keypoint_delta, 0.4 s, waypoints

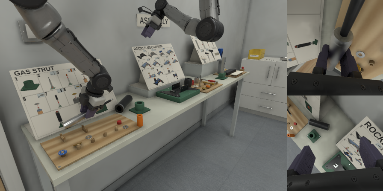R 16 -1 1049, -56 82 -12, -20 0 98, 94. L -241 297 636, -43 89 17, 68 44 -59, 28. Base. Camera 1168, -1 34 94, 100 3 0

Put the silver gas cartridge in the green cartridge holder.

R500500499 L520464526583494572586511558 B500500500
